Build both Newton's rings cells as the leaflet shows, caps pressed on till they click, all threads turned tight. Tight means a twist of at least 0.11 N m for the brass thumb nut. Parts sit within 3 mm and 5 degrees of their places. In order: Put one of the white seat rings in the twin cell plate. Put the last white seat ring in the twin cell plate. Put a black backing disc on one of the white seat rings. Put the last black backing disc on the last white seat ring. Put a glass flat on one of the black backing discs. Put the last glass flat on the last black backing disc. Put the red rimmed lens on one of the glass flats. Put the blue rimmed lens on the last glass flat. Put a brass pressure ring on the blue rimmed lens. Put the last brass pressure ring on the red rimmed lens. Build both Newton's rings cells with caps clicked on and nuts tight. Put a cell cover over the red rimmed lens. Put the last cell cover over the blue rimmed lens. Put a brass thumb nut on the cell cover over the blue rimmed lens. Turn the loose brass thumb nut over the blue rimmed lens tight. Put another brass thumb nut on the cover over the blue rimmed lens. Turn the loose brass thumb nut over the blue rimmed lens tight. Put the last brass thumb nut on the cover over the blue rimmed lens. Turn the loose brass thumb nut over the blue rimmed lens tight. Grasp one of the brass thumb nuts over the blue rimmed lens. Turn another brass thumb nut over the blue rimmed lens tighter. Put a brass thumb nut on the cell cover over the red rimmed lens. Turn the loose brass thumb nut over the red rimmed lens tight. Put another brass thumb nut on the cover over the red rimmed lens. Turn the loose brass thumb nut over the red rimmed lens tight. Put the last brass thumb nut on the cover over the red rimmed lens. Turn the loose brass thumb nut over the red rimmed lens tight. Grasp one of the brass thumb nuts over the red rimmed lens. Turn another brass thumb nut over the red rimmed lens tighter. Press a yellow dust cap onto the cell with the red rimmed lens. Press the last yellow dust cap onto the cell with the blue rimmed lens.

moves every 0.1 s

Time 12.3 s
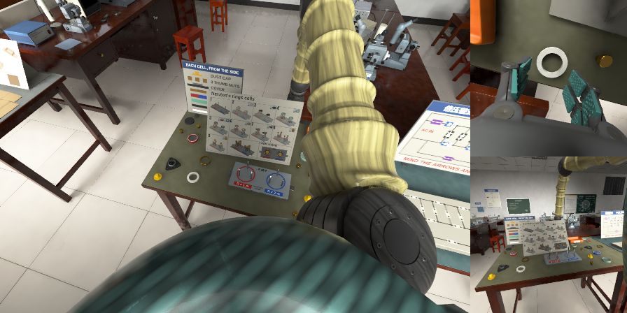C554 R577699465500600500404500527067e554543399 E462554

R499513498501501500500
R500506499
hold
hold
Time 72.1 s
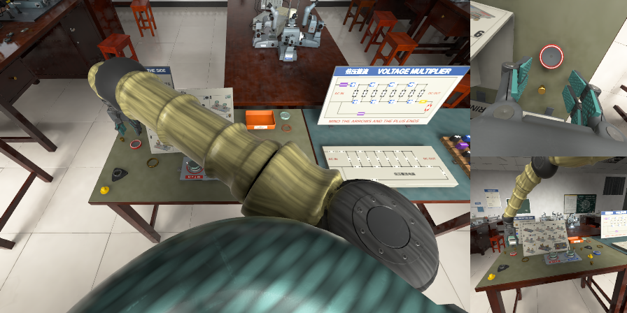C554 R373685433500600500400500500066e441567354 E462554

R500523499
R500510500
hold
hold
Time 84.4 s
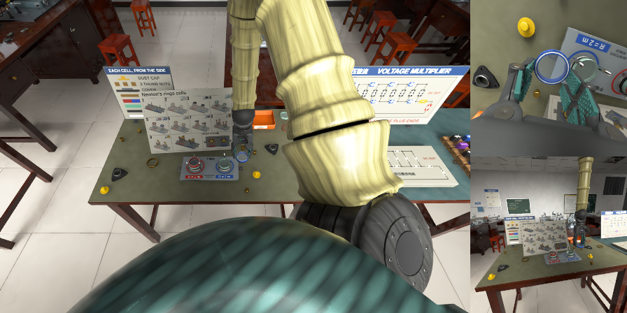C554 R509683397500600500400500500055e509505381 E462554

R455489501
R459496501
R474505500
R488510500
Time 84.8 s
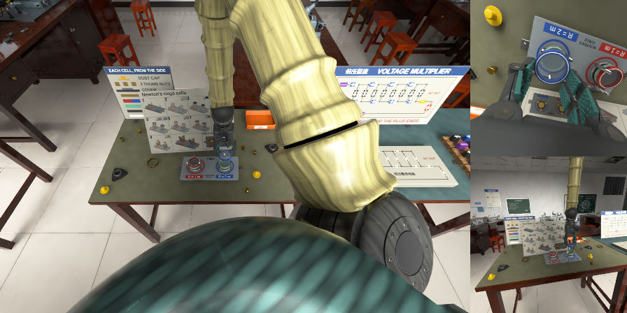C554 R490680397501600500400501500055e495504375 E462554

R496507500
hold
R500499499
hold
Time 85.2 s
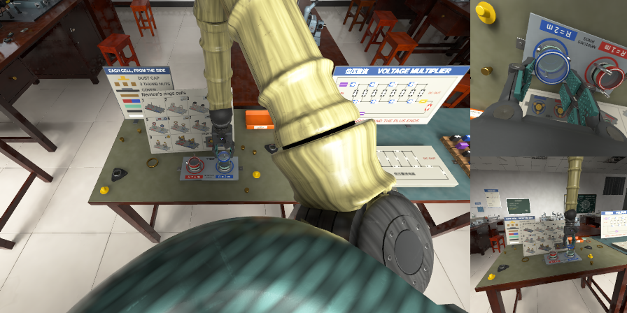C554 R489682397500600500400500500055e495506376 E462554

R500500500
R501505500
R501511500
R500516500
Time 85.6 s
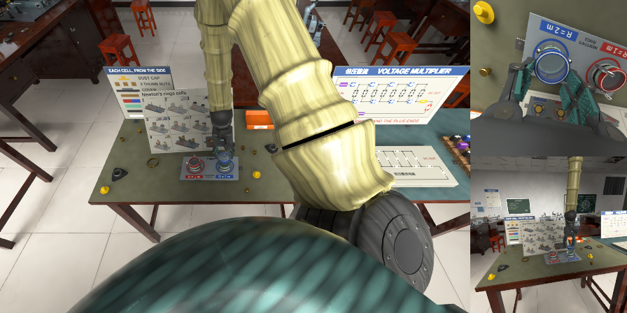C554 R489684397500600500400500500055e494508377 E462554

R500518500
R500517500
R500515499
R500509499
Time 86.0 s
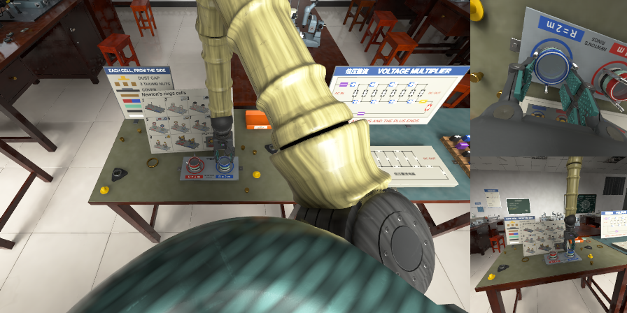C554 R489691397500600500400500500055e494516380 E462554

hold
hold
R500500500500500500511
hold
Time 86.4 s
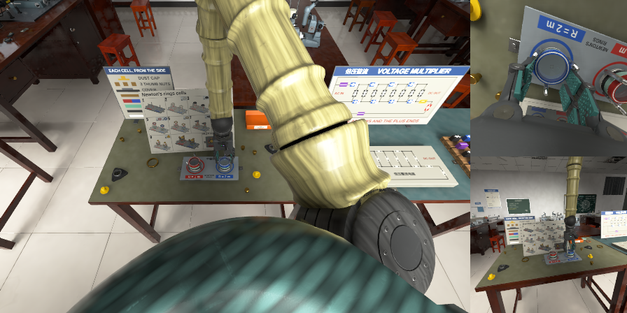C554 R489693397500600500400500500055e494516381 E462554

hold
hold
R499498500
R499492500
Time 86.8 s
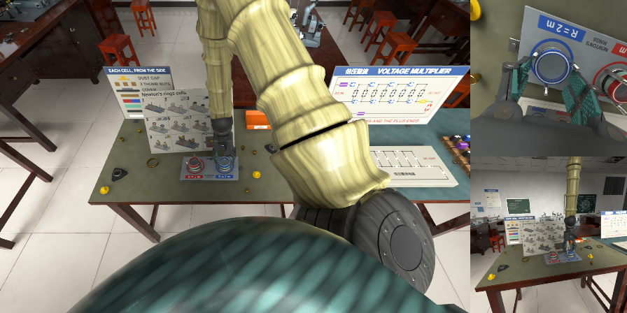C554 R489693397500600500400500500066e494516381 E462554

R501484500
R503471500
R508463501
R524473506
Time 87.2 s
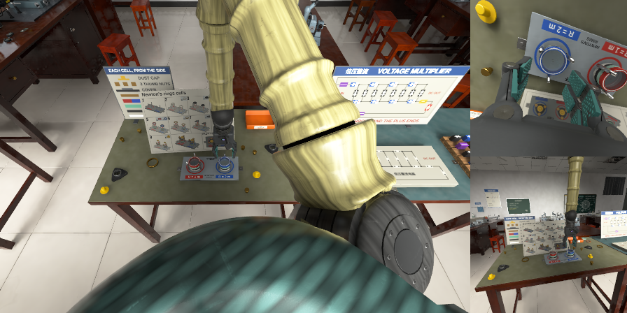C554 R491681398500600500400500500066e497506376 E462554

R540490511
R547503514
R548507515
R548508514
